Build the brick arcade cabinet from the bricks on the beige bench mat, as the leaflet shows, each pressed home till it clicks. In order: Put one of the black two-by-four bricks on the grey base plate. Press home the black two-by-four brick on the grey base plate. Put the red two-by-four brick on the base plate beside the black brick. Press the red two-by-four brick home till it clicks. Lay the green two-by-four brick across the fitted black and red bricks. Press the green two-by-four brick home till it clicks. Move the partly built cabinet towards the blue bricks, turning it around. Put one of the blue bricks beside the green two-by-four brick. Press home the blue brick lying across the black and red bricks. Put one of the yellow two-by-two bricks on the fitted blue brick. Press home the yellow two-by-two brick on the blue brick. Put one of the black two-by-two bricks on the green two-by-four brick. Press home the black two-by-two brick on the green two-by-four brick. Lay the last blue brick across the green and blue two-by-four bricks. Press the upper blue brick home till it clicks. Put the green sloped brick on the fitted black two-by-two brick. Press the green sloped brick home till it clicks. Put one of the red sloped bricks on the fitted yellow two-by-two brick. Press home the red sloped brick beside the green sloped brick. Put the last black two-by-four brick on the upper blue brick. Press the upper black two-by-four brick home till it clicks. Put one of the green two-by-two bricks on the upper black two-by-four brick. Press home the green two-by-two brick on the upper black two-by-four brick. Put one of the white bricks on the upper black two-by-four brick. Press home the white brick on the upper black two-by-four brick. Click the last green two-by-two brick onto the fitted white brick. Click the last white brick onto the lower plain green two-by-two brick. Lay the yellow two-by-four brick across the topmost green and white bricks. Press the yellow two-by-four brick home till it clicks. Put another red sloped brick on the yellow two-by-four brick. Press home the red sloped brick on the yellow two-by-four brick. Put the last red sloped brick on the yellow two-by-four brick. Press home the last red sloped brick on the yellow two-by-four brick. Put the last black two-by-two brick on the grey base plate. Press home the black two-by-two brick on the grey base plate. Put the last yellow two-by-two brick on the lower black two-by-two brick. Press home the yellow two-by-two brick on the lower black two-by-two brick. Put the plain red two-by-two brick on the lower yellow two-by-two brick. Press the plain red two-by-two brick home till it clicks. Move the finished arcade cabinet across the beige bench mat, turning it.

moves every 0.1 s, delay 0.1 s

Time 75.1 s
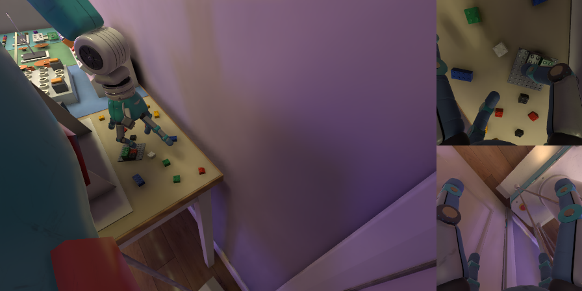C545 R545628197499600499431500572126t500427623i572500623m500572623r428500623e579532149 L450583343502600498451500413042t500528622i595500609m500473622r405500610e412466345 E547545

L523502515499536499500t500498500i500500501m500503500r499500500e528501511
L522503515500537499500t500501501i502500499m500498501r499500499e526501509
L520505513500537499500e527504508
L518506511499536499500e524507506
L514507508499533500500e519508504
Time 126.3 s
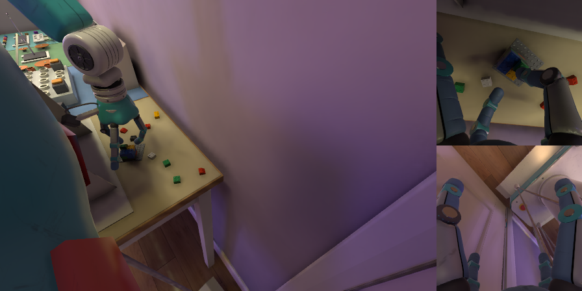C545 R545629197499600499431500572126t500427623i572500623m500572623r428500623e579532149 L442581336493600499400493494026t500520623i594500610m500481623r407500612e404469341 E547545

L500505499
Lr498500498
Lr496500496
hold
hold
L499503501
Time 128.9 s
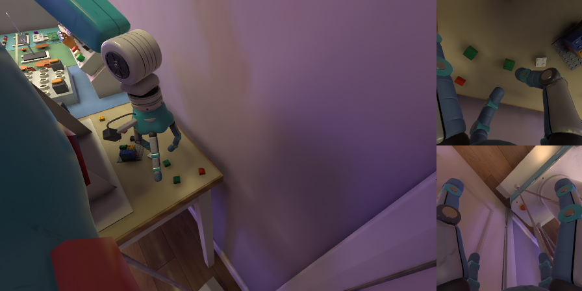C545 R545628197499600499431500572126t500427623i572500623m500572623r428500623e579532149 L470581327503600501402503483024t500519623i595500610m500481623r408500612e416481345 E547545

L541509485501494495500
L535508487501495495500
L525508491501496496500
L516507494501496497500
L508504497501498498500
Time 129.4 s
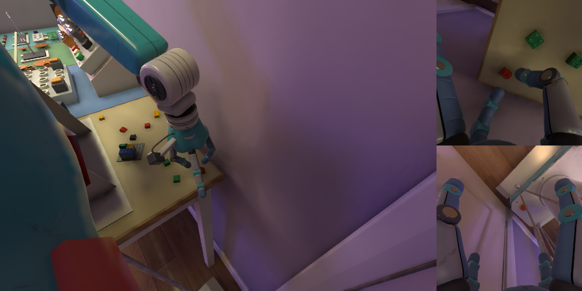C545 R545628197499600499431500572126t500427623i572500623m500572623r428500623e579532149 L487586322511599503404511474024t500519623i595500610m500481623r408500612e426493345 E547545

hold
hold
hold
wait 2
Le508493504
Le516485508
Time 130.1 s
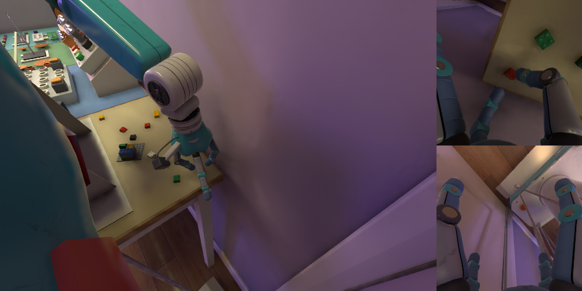C545 R545628197499600499431500572126t500427623i572500623m500572623r428500623e579532149 L487586321511599503404512474024t500519623i595500610m500481623r408500612e428492346 E547545

Le520482509
Le523481509
Le523482508
Le522484506
Le523483505
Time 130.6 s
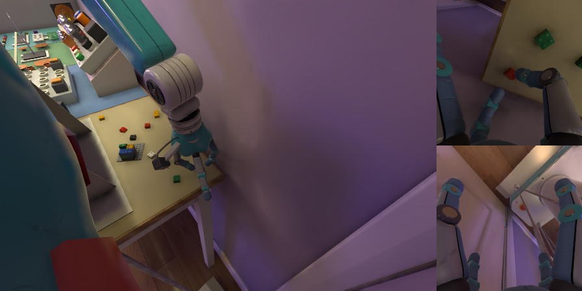C545 R545628197499600499431500572126t500427623i572500623m500572623r428500623e579532149 L487586321511599504404512474024t500519623i595500610m500481623r408500612e439483350 E547545

Le525485503
Le525486502
Le524487501
Le517491500
L500499500
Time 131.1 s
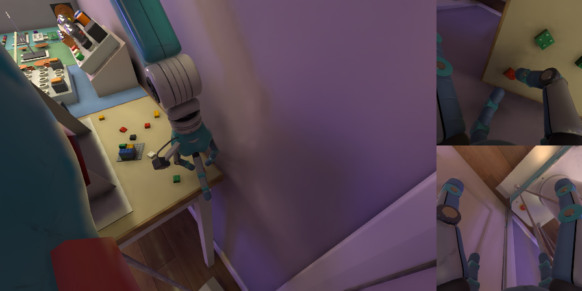C545 R545628197499600499431500572126t500427623i572500623m500572623r428500623e579532149 L487586321511599503404512474024t500519623i595500610m500481623r408500612e451475351 E547545

hold
hold
hold
L500505499500500499500
L499510498500499499500
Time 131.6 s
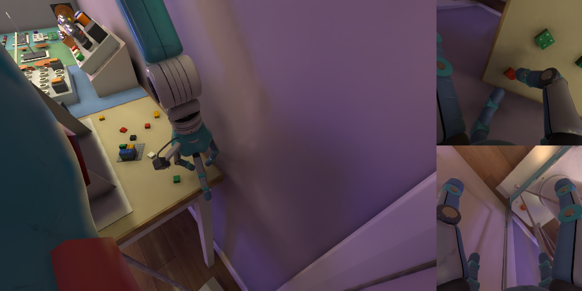C545 R545628197499600499431500572126t500427623i572500623m500572623r428500623e579532149 L488588321512599503404512474024t500519623i595500610m500481623r408500612e451476351 E547545

L499510498
L500508499t500496500i501500499m500504500
L501504500t500495500m500505500
Lm500505500
L499499500t500495500m500505500
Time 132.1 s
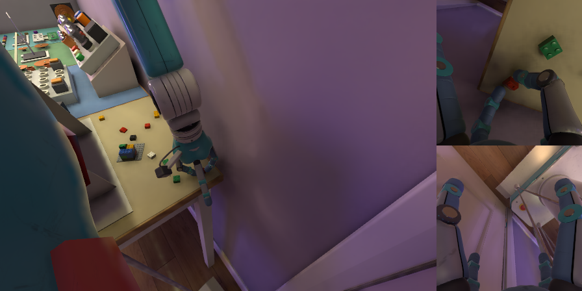C545 R545628197499600499431500572126t500427623i572500623m500572623r428500623e579532149 L488592321512599503405512473016t500514623i594500610m500485623r408500612e452480350 E547545

Lt500495500m500505500
Lt500495500m500505500
Lt500495500m500506500
Lm500502500
Lt500499499i501500499m500503498r497500497
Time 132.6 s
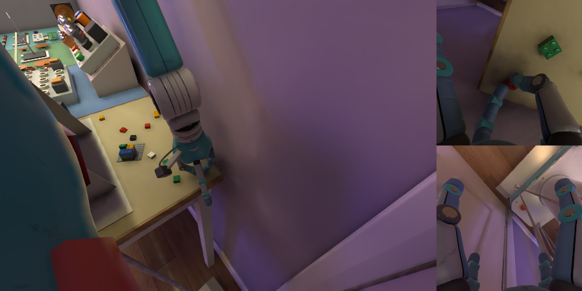C545 R545628197499600499431500572126t500427623i572500623m500572623r428500623e579532149 L487591321512599503405513473006t500509624i594500610m500489624r408500612e451480350 E547545

L500498500r497500498
L500497500
L500495500t500498499i500500499r498500498
L498493500500499500500
L491489502500494499500r501500501
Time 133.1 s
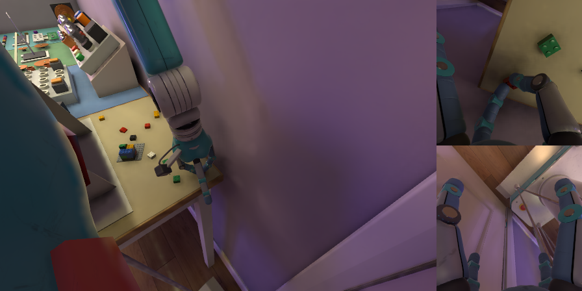C545 R545628197499600499431500572126t500427623i572500623m500572623r428500623e579532149 L487590321512599504405512472003t500508623i592500612m500491622r406500610e451479351 E547545

L482485505501487497500i502500498m500501500e472493502
L470485509502476495500m500501500r502500501e454495500
L469488509502475495500t500496501i505500495m500503501r498500498
L482494505501486498500m500503501
Lm500504501
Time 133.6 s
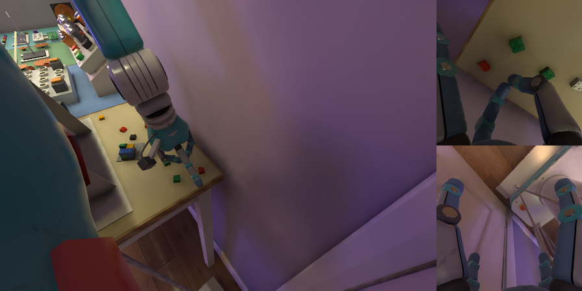C545 R545628197499600499431500572126t500427623i572500623m500572623r428500623e580532149 L476584325516598510419519444000t500505624i591500613m500493623r406500610e433476351 E547545

Lt500498499m500503499
L502498499500501500500t500497498i503500497m500504498r501500501
L505493498500505501500m500504498r502500502
L513492495499510502500t500497499m500503498
L522499493498516503500t500502500m500498499r501500501
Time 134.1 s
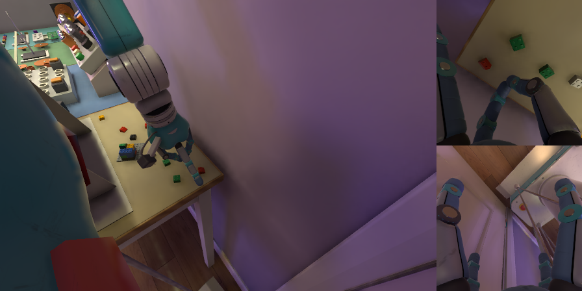C545 R545628197499600499431500572126t500427623i572500623m500572623r428500623e579532149 L479582324515599509415517450000t500505623i591500613m500494624r405500610e436474351 E547545

L525507493499519503500t500510500i506500495m500492500r499500499
L519510494499516503500t500513500m500488500r498500498
L511509496499511503500t500511500
L505504498500506501500i502500498
L501500499
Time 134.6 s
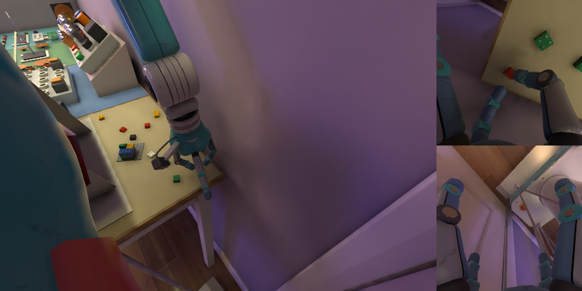C545 R545628197499600499431500572126t500427623i572500623m500572623r428500623e579532149 L487586321512599504405512472021t500517623i596500608m500483623r404500609e450476351 E547545

hold
hold
L500505500
L500510499500501500500e507508498
L500511499
L501508500
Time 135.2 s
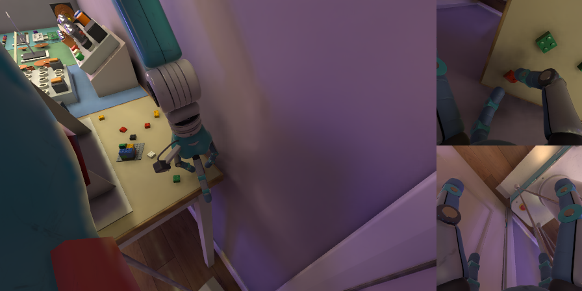C545 R545628197499600499431500572126t500427623i572500623m500572623r428500623e579532149 L487589321512599504404512474023t500518623i596500609m500482623r404500609e452478351 E547545

L500504500
hold
hold
L499499500
L499500499t500495500m500505500
Lt500494500m500506500
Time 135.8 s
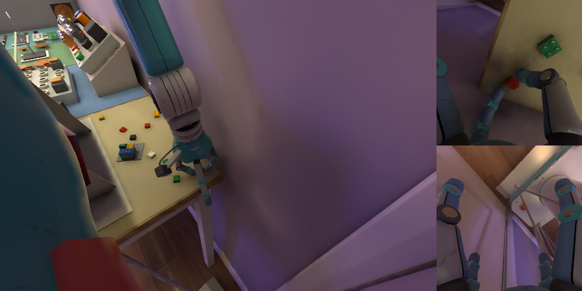C545 R545628197499600499431500572126t500427623i572500623m500572623r428500623e579532149 L487591321512599504404512473021t500517623i596500609m500482624r404500609e452480350 E547545

hold
L500499500t500494500m500506500
Lt500494500m500506500
Lt500494500m500506500
Lt500498499m500504498
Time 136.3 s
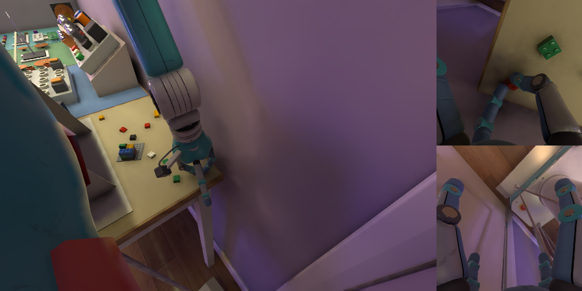C545 R545628197499600499431500572126t500427623i572500623m500572623r428500623e579532149 L487591321512599504404512474007t500510624i596500609m500489625r404500609e452480350 E547545

Li498500501r502500501
Li498500502r502500502
Lt500498498i498500502m500503498r502500502
L499498500
L499496500
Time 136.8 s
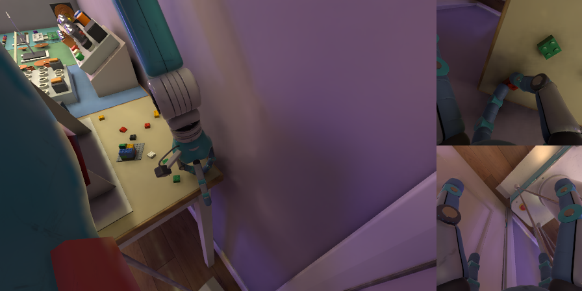C545 R545628197499600499431500572126t500427623i572500623m500572623r428500623e579532149 L487591321512599504404512474007t500510623i594500610m500489624r406500610e452480350 E547545

L500496500
L500496500r501500501
L500495499
L499493499
L500493500r500500499
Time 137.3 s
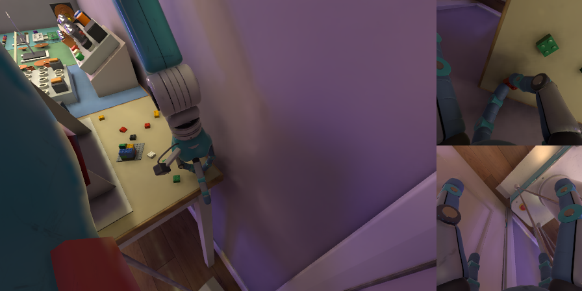C545 R545628197499600499431500572126t500427623i572500623m500572623r428500623e579532149 L487589321512599504404512474005t500509623i594500611m500490623r407500611e451478351 E547545

hold
hold
hold
L491492502500493499500
L481486505501485497500
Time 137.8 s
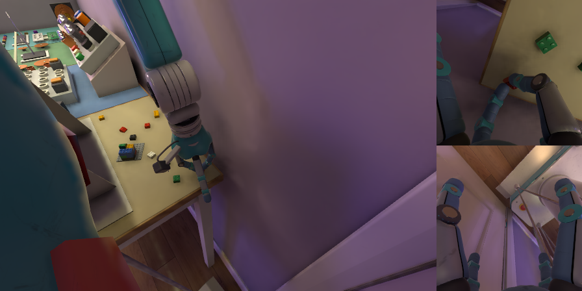C545 R545628197499600499431500572126t500427623i572500623m500572623r428500623e579532149 L486587321512599504406513470005t500509623i594500611m500491623r410500614e448477351 E547545

L469486509502476496500
L461488512503469495500
L457488513504465494500e442496491
L456490513505464494500e450496488
L457492513506464495500e457494488
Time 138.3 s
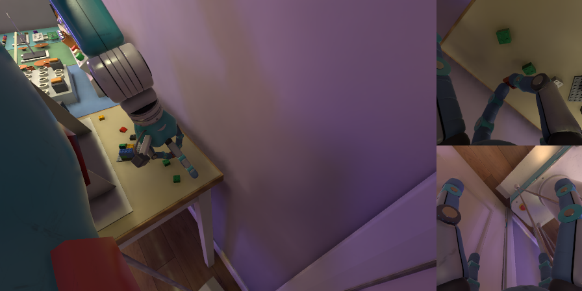C545 R545628197499600499431500572126t500427623i572500623m500572623r428500623e579532149 L466581328515597518438524425004t500509623i594500611m500491623r410500614e421474348 E547545

L459493513506464496500e465496487
L461495512506464497500e473497489
L463497511507465498500e482499492
L471499509507467498500
L479501506506470499500
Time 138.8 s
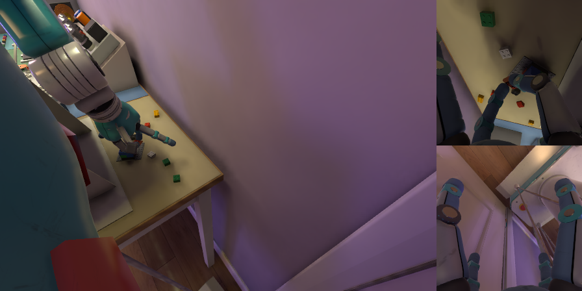C545 R545628197499600499431500572126t500427623i572500623m500572623r428500623e579532149 L445579335501593536497536407004t500509623i594500611m500491623r410500614e407473342 E547545

L489502503503482500500
L496500501
L500499500500499500500
hold
hold
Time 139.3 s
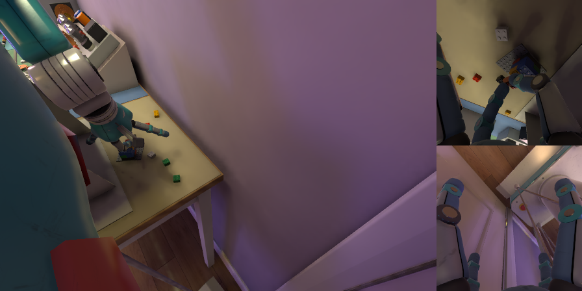C545 R545628197499600499431500572126t500427623i572500623m500572623r428500623e579532149 L442580336495592538513539409004t500509623i594500611m500491623r410500614e407475342 E547545

L498503499500500501500
L496506499
L496505499
L496503499
L498503500
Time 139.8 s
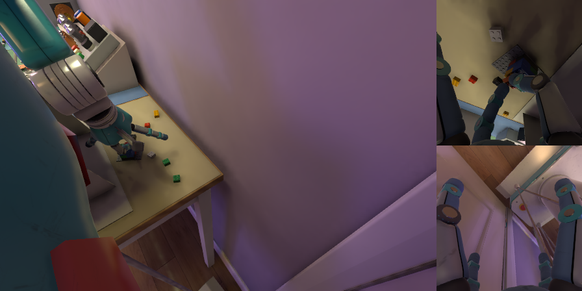C545 R545628197499600499431500572126t500427623i572500623m500572623r428500623e579532149 L441582335494592538513539409004t500509623i594500611m500491623r410500614e407476342 E547545

L499502500
L500501500
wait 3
L500499500r497500497
Lm500501500r499500499
Lt500501500m500499500r499500500
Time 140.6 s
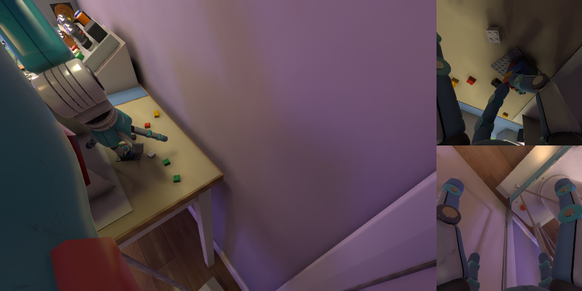C545 R545628197499600499431500572126t500427623i572500623m500572623r428500623e579532149 L441583335494592538513539409004t500509622i594500611m500491623r411500615e407477342 E547545

Lt500503500m500498500
Lt500504500m500496500
Lt500505500m500495500r499500500
L500499499t500509501i501500499m500493500r497500497
Lt500510501i502500498r496500497
Lr496500497
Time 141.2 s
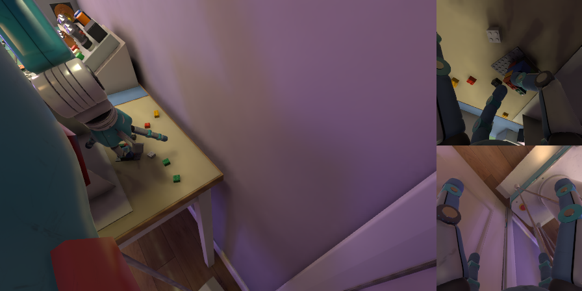C545 R545628197499600499431500572126t500427623i572500623m500572623r428500623e579532149 L441583335494592538513539409015t500514622i594500611m500485623r409500613e407477342 E547545

Lt500507502r497500497
L499499500499500500500t500506503i501500499m500498501r497500497
L499494501493500499500t500506503i501500499r497500497
L498490502486500499500t500506503r494500495
L496491509481500498500t500501501
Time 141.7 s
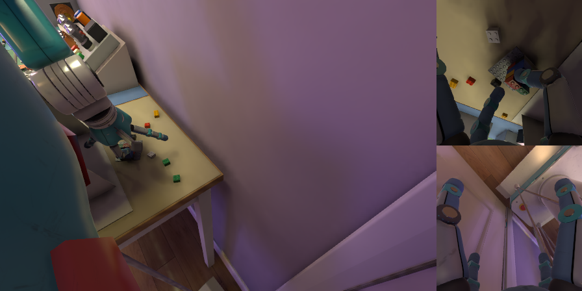C545 R545628197499600499431500572126t500427623i572500623m500572623r428500623e579532149 L440581335495595532513532406026t500521623i596500609m500482623r408500612e406471342 E547545

L494494515478500497500t500497500r497500497e499468499
L496496515480500497500t500496499r498500498
L499498510485500497500
L500499503491500498500r497500497
hold
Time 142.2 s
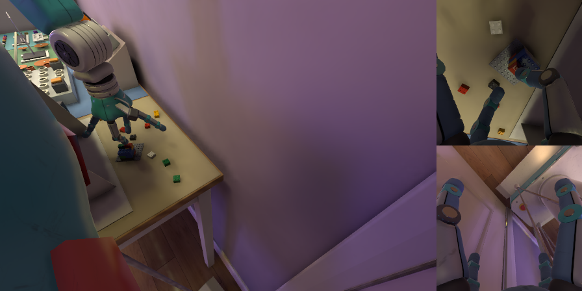C545 R545628197499600499431500572126t500427623i572500623m500572623r428500623e579532149 L439580340500600500514500401023t500519623i596500608m500482623r406500610e406461342 E547545

hold
L499499499
hold
L499500500
L499502500
L500504500
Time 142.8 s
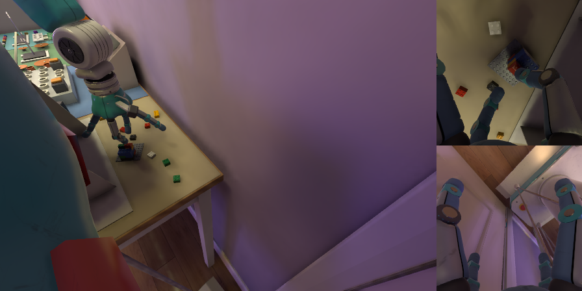C545 R545628197499600499431500572126t500427623i572500623m500572623r428500623e579532149 L439580340500600498514498401023t500518623i596500608m500482623r406500610e406462342 E547545

L500505500
L500504499
L500501500
hold
hold
L499503501
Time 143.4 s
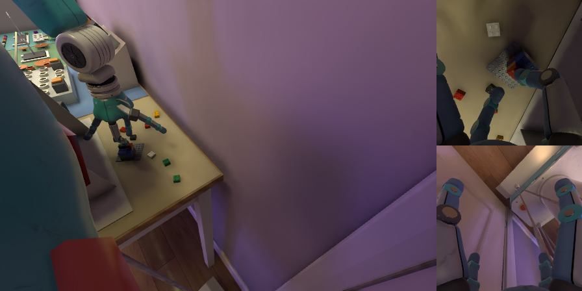C545 R545628197499600499431500572126t500427623i572500623m500572623r428500623e579532149 L439582340500600498514498401022t500518623i596500608m500482623r406500610e407463343 E547545

L499505502t500501501
L499507503
L498509504
L498510504t500502502
L498511505t500503503
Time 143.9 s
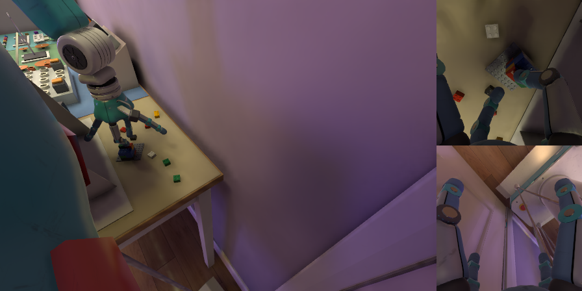C545 R545628197499600499431500572126t500427623i572500623m500572623r428500623e579532149 L439582340501600497514497401021t500516621i596500608m500482623r406500610e407464343 E547545

L497511506t500504504
Lt500506505
Lt500507505
hold
L497509506t500508506
L498499508t500509506
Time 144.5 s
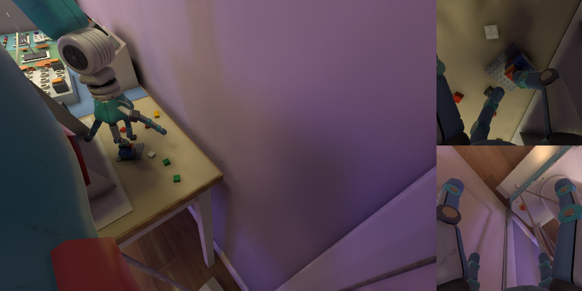C545 R545628197499600499431500572126t500427623i572500623m500572623r428500623e579532150 L439582340501600497514496401020t500515621i596500608m500482623r406500610e407464344 E547545

L498488509t500509506
L497480510501500500500t500507503
L496473512500500499500t500499499
L494465518498500498500t500495497
L492458523497500497500t500496497m500498500
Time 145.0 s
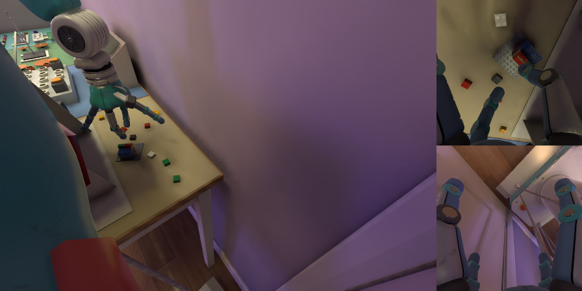C545 R545628197499600499431500572126t500427623i572500623m500572623r428500623e579532149 L437573345501600497514497401028t500523626i596500608m500482623r406500610e402454338 E547545

L490452527496500496500t500507498m500490500
L489447528494500495500
L487445528494500495500t500507499
L484445527494501495500
L479446524494501496500
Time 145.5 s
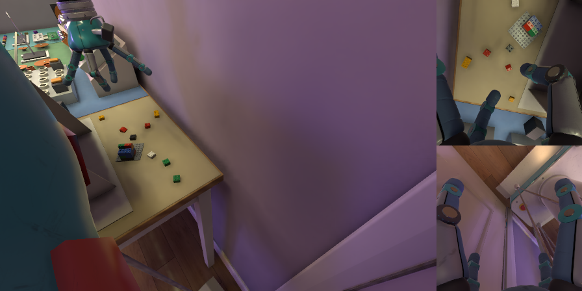C545 R545628197499600499431500572126t500427623i572500623m500572623r428500623e579532149 L431546360509599488514487402042t500528623i596500608m500473623r405500610e390443325 E547545

L473447520494501497500e486496482
L464452512495503498500
L456458504497504498500
L450467492498506499500
L448477480499507499500
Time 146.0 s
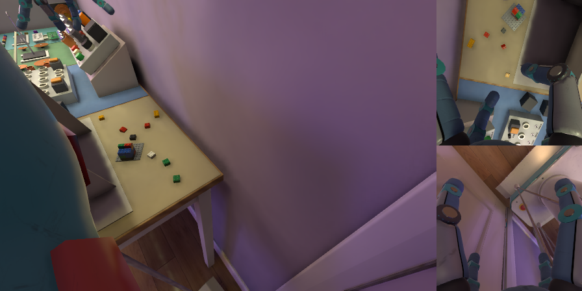C545 R545628197499600499431500572126t500427623i572500623m500572623r428500623e579532149 L413520367514597480508479403043t500528623i596500608m500472624r405500610e382440312 E547545

L449488469500506501500
L452498461501506502500e482497457
L458507455502505504500
L466514452502504505500e494486459
L477515458502502505500e505473474
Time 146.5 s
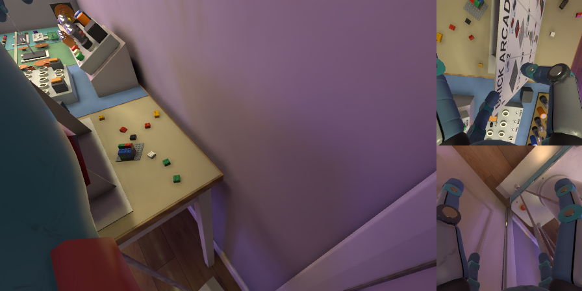C545 R545628197499600499431500572126t500427623i572500623m500572623r428500623e579532149 L387518347508598481498481402043t500528623i596500608m500472624r405500610e374435290 E547545

L486514466502501504500e516463491
L490515470502500503500e523461504
L490519465503500503500e525467509
L491526455504500504500e521476509
L493532449504501504500e517485517
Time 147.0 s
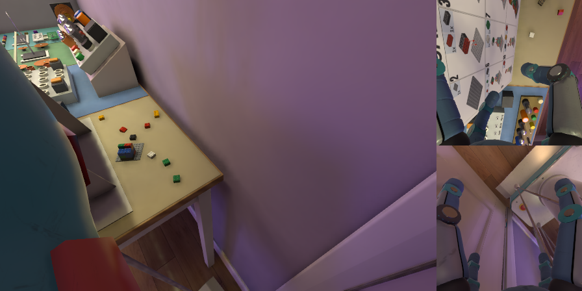C545 R545628197499600499431500572126t500427623i572500623m500572623r428500623e579532149 L379528326501599485497485401043t500528623i596500608m500472624r405500610e385418290 E547545

L496536449505501502500e513496528
L499539451505500501500
L502541454505500501500
L505542456504500499500
L507544459504500497500e497564556
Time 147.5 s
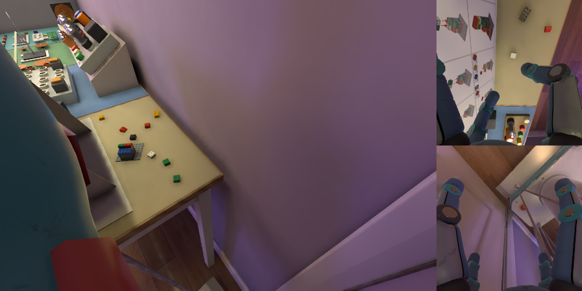C545 R545628197499600499431500572126t500427623i572500623m500572623r428500623e579532149 L379549299497600493497493400043t500528623i596500608m500472624r405500610e388427312 E547545

L507547463504500497500
L506549466503499497500e491583527
L505549472503500497500e491577512
L503545479502500497500
L501537488501500498500
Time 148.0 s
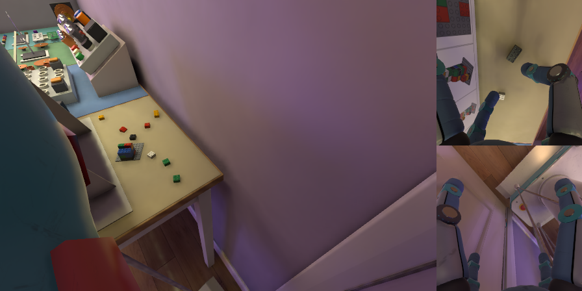C545 R545627197499600499431500572126t500427623i572500623m500572623r428500623e579532149 L382575281503600499497499400043t500528623i596500608m500472624r405500610e385467326 E547545

L499528495501500499500
L498517499
L498507500
hold
hold
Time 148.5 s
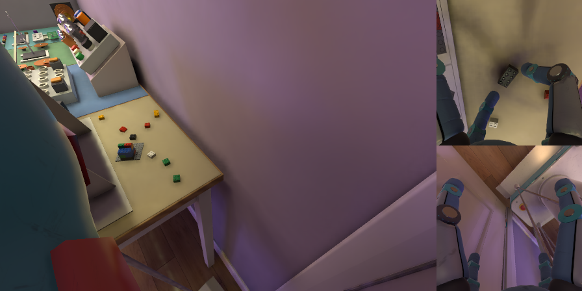C545 R545627197499600499431500572126t500427623i572500623m500572623r428500623e579532149 L382586279505600500497500400043t500528623i596500608m500472624r405500610e384477325 E547545

hold
L500504501
L500510503499499499500
L500511502
L500508501500500500500
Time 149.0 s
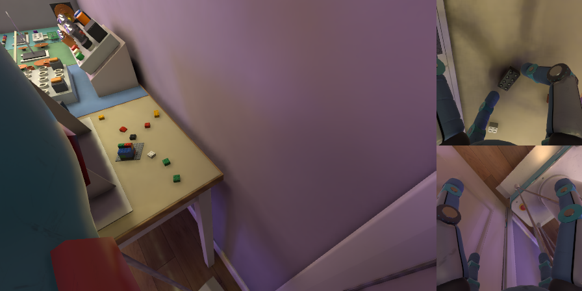C545 R545627197499600499431500572126t500427623i572500623m500572623r428500623e579532149 L382590280506600499498500400043t500528623i596500608m500472624r405500610e385479325 E547545

L500504500
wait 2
Lt500496500m500505499r498500498
Lt500490500m500506500
Lt500490500
Lt500495500m500505500
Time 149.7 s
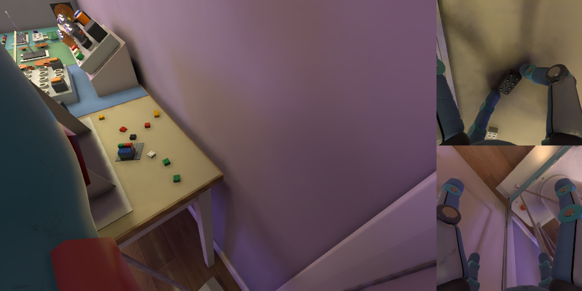C545 R545627197499600499431500572126t500427623i572500623m500572623r428500623e579532149 L382591280505600500497500400033t500522623i596500608m500476623r406500610e385480324 E547545

Lt500499500m500501500r498500498
Lt500497498i498500502m500507497r499500499
L500498499t500496498i496500504m500508497r502500501
L500490499t500495498i495500504m500508497r503500502
L499482500i495500504r503500502
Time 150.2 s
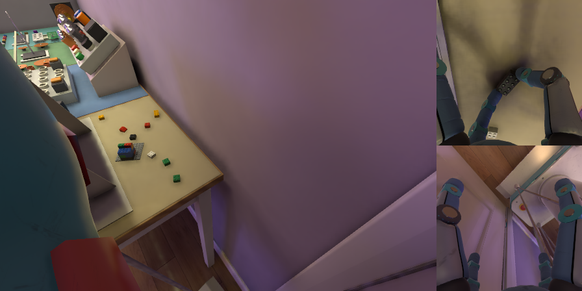C545 R545627197499600499431500572126t500427623i572500623m500572623r428500623e579532149 L382590280505600500497500400029t500520623i594500610m500478623r408500612e385479325 E547545

L500486500i495500504r501500501
L500494500i495500504
Li495500504r499500499
Li497500502
L500498501i499500500
